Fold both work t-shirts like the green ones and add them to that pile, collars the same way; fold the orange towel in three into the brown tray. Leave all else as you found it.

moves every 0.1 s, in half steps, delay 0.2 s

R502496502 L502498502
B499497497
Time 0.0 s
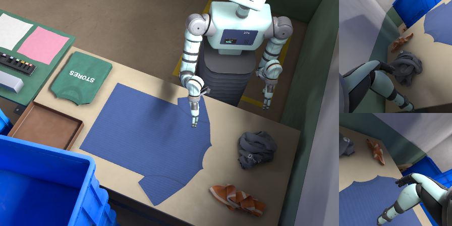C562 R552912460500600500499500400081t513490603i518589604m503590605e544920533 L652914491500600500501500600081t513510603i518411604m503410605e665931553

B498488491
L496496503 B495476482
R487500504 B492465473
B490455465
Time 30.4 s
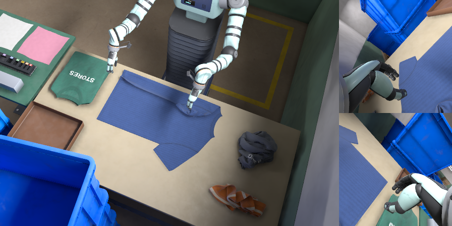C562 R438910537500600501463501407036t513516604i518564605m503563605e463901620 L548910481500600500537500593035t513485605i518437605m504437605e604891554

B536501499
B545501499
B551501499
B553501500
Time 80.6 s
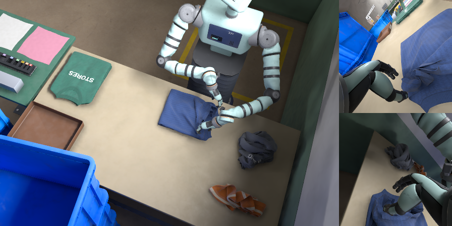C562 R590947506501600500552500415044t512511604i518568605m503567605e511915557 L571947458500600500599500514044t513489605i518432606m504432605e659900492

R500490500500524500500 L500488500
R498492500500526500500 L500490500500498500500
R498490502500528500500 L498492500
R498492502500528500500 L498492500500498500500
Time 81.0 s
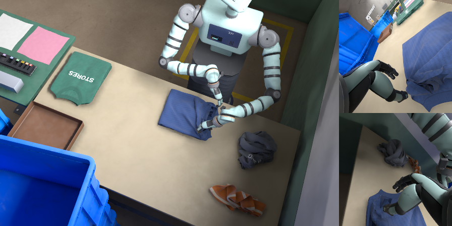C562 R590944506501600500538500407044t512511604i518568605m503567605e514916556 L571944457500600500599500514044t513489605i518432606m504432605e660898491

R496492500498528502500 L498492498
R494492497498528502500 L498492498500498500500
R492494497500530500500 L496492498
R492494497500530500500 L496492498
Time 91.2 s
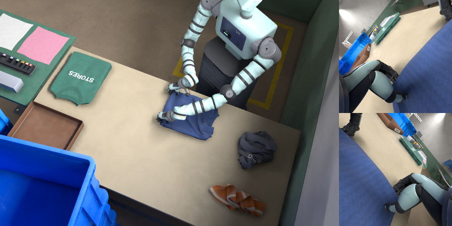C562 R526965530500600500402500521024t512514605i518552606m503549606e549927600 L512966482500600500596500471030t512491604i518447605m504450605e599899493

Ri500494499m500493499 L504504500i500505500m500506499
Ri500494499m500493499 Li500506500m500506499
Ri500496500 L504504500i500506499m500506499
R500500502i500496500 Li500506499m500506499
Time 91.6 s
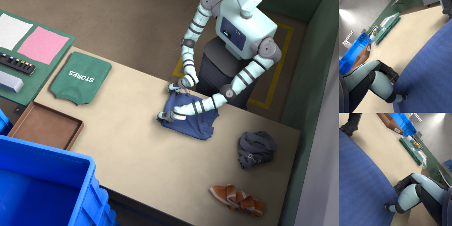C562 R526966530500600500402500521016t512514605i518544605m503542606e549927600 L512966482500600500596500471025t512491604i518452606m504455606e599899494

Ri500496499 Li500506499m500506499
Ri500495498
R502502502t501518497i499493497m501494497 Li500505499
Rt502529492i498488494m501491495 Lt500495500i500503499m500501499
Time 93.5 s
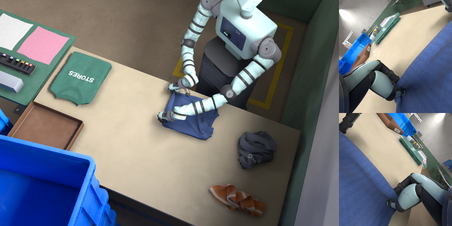C562 R526966530500600500402500521004t513523604i518539604m504539606e549927600 L512966482500600500596500471007t513482604i518462604m504462606e599900493

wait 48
R500496502 L502496500
R500486502500498502500 L502488500
R500478502500496504500 L500478500502498502500
R500470502501494504500 L500470502501498504500
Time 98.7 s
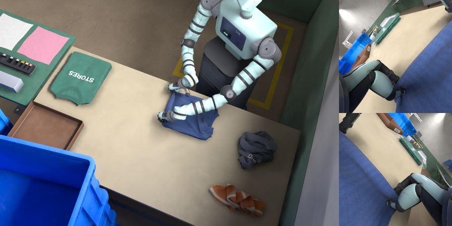C562 R526965530500600500402500521004t513523604i518539604m504539605e549928600 L512965482500600500596500471006t513481604i518462604m504462606e600900492

R500464502501494504500 L500462502501498504500
R500460502501494504500 L500458502501498504500
R498456502501494504500 L498452502501496506500
R496450501501494506500e497496496 L498448502501496506500
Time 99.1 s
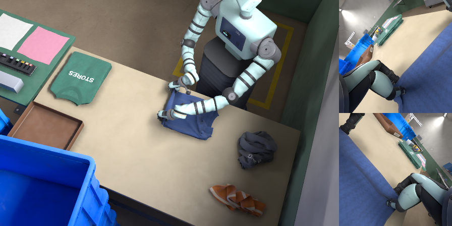C562 R526960530498600500402498517004t513523604i518539604m504539605e550928600 L511960482498600501596502472006t513480604i518462604m504462606e602899489

R496446503501492506500e495496493 L498444500501498504500
R494440503501492506500e499496492 L496440500501496506500
R494436501501490508500 L496436500501494508500
R494434501501488508500 L498432498503492508500
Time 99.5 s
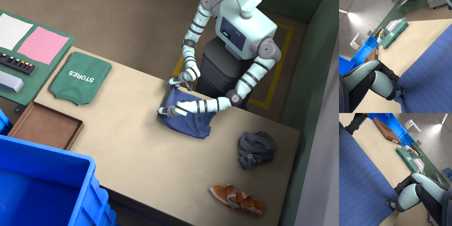C562 R525949530494600501401494512003t513523604i518539604m504539605e550928599 L510949481494600502596506474006t513480604i518462604m504462606e606897484

R492434503499490508500 L500432498501490506500
R490432503499490508500 L498432498501490506500
R488432503501488508500 L498432498501490508500
R488434503501488508500e498490482 L498432498501488508500
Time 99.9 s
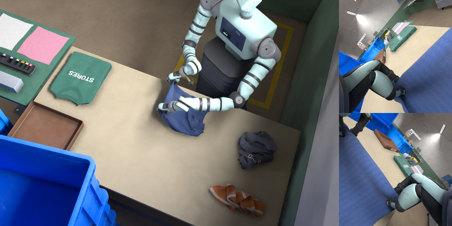C562 R522933530488599500401488503003t513523604i518539604m504539605e551926596 L509933481488599502597512481006t513480604i518462604m504462606e609892478

R488432503499488510500e498488480 L498432498501488508500
R486432502499488510500e490484481 L498432498501490508500
R486432502499488508500e482480480 L498432498501490508500
R486434502501490508500e480478479 L498432498501490508500
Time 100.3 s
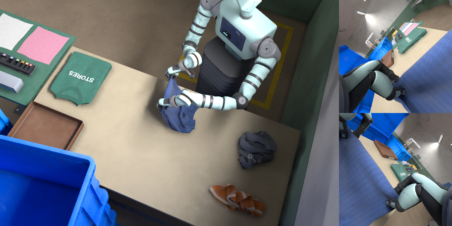C562 R519920530482598498402482495003t513523604i518539605m504539605e551925593 L508921480482598502598518489006t513480604i518462604m504461606e611889475

R486434502501490508500 L500432500501490508500
R486432502499488508500 L502432500501488508500
R486430502497488508500 L504430502499486508500
R487428504499486508500 L508428503499484506500
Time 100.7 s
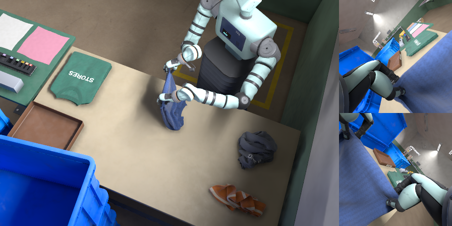C562 R516906530477597497404477486003t514524604i518539605m504539605e548920588 L507906479476597501597524496006t512480604i518462604m504461606e612884473

R487426504499486510500 L512426503499484506500
R485424504497486510500 L516424502499484508500
R485426504497486508500 L520426502499482508500
R485430504497486508500 L524428503499482508500
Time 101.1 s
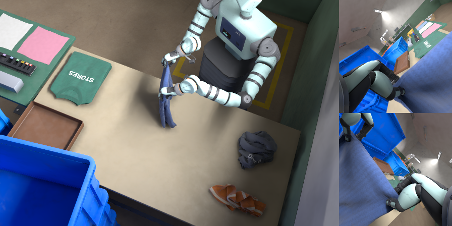C562 R512891530472596493407471477003t514524604i518539605m504539605e545914583 L508891479471596497595529508006t512480604i518462604m504461606e613877470

R484436502497486508500 L526434505499482508500
R484442502497486508500 L526442505497482508500
R484450502497484508500 L526452505497480508500
R484458500497482508500 L527460507497476508500
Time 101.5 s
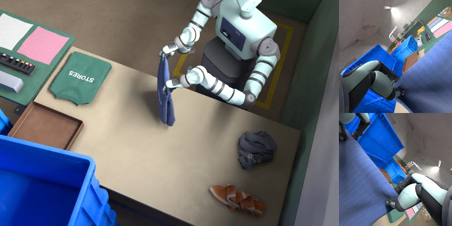C562 R508876530467594488412465468003t514524604i518539605m504539605e540907578 L513876479466594493591535520006t511480604i518462604m504461607e615871468

R482466498495480507500e440470533 L527464509497476506500e504476497
R482470496495480505500e435468540 L527468511497476506500
R483474494495482505500 L527474513498478504500
R485478492495484505500 L527478513498480504500
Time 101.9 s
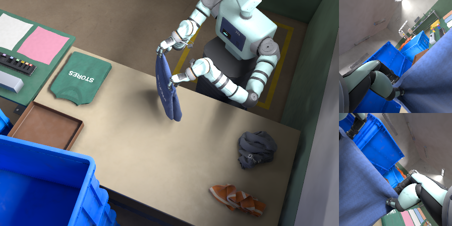C562 R504867528464592481419460457003t514524604i518539605m504539605e530900581 L519867479463591485585540535006t510480604i518462604m504461607e617866466

R487482492498486504500 L527482511498482504500
R489484493498488504500 L525486509498484504500m501512492
R489488493498488504500 L523488509498486504500
R491490495498490504500 L519490508498488502500
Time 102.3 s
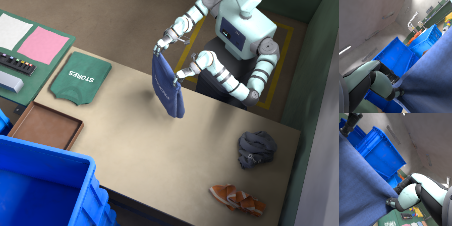C562 R500862526464590475426456448003t514524604i518539605m504539605e520894588 L524862482462590477577544546006t509480604i518462604m504460607e617863466

R492492497498492502500 L515494508498490502500
R494496497498494502500 L513494508500492502500
L509494505500494500500
hold
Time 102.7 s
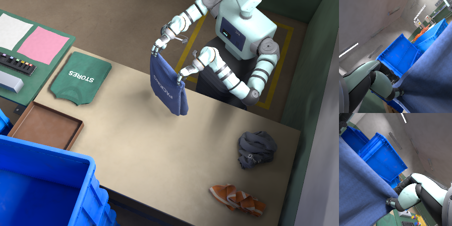C562 R497861524464589471432453444003t514524604i518540605m504539605e516892592 L528861483463588472571547553006t509480604i518462604m503460607e616862466

R504496502
hold
hold
hold
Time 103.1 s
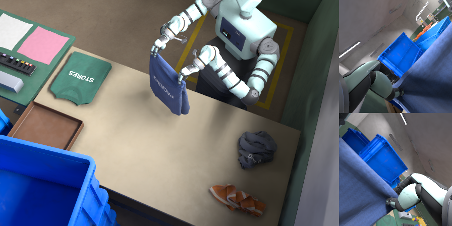C562 R497861524464588470432453443003t514524604i518540605m504539605e516892593 L529861483463588471570547555006t509480604i518463604m503460607e616861466

hold
R503496504
hold
hold
R502496502
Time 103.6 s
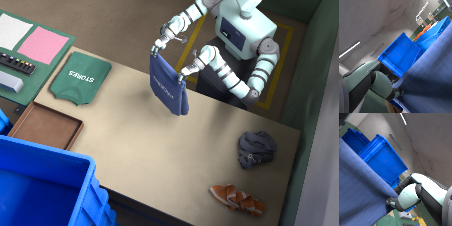C562 R497861524464588470432453443003t514524604i518540605m504539605e516892593 L529861483463589471570547555006t509480604i518463604m503460607e616861466

hold
hold
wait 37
B500499500
B501496501
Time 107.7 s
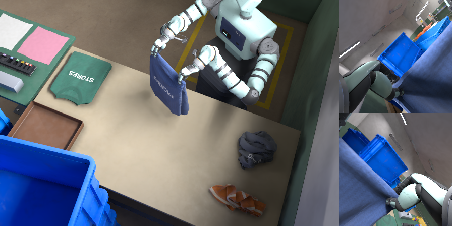C562 R497861524464588470432453443003t514524604i518540605m504539605e516892593 L529861483463589471570547555006t509480604i518463604m503460607e616861466

B502490503
B503485506
B504479508
B505474509
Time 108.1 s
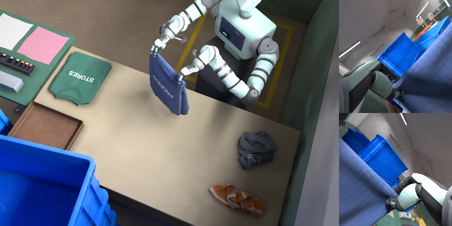C562 R496860524463588470433453443003t514524604i518540605m504539605e514892593 L528861484463588471569547555006t509480604i518463604m503460607e615861467

B507469511
B508464513
L500498502t507469489 B508460515
B509456517
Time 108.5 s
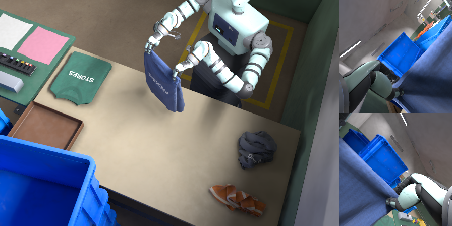C562 R488860529465588469435453441003t515524604i518540605m504539605e506892598 L521861489464588470568547557006t509480604i518463604m503460607e609861475

B511451518
B512447519
B512444520
B513441522
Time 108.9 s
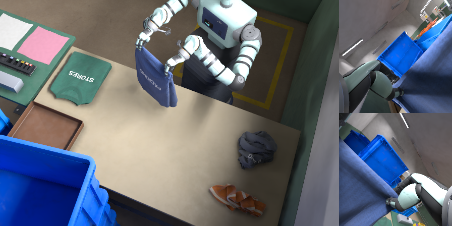C562 R476860535466588467438453437003t515524604i518540605m504539605e490892604 L511861497466588468564547561006t508480604i518463604m503460607e600861487

B514438523
B514435524
B514433524
B515432525
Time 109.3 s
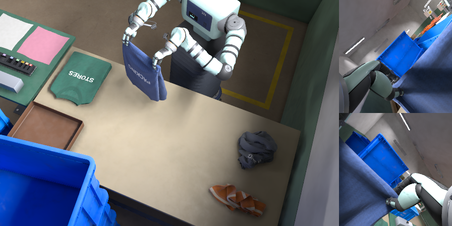C562 R458860542469588465442453433003t515524604i518540605m504539605e468892612 L495861507468588466560547565006t508480604i518463604m503460607e586861502

B516431525
Li497517490 B516429526
B516428526
B516429526
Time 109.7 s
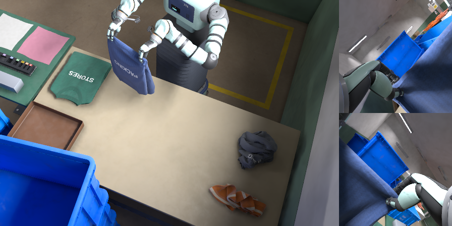C562 R437860549471588462448453429003t515524604i518540605m504539605e442892619 L477861516471588463555547569006t508480604i518463604m503460607e568861518

Lt508469488 B515430526
B515430526
B515431525
B515433525
